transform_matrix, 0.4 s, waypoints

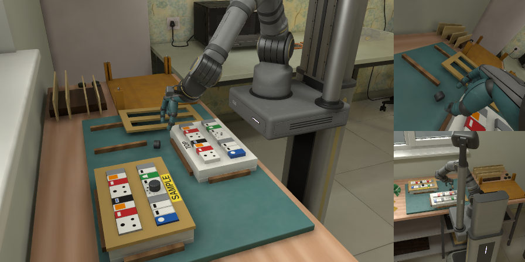R 472 121 906, 29 -1 -96, 10 -99 4, 23, tips 13 15 105, 13 64 106, 5 37 62. Base. Camera 681 949 1321, -30 -83 -46, -94 34 0
matrix: 0.951 0.100 0.294 0.472 0.107 -0.994 -0.007 0.121 0.291 0.038 -0.956 0.906; gripper: 0.023; thumb: 0.013 0.015 0.105; index: 0.013 0.064 0.106; middle: 0.005 0.037 0.062
base: 0.000 0.000 0.000

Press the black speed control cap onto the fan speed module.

matrix: 0.848 -0.300 0.436 0.491 -0.232 -0.951 -0.202 0.106 0.476 0.070 -0.877 0.878; index: 0.013 0.063 0.106
